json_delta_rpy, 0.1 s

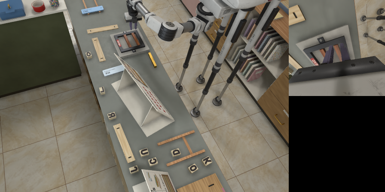R 614 -275 76, 0 -1 -100, -98 19 0, 22. Base. Camera 1160 896 1212, -27 -46 -84, -89 45 4

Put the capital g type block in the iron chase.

{"arm": {"position": {"x": -5.0, "y": -25.4, "z": -0.1}, "rotation": {"roll": 0.1, "pitch": 0.0, "yaw": -1.9}, "grip": 0.52}}
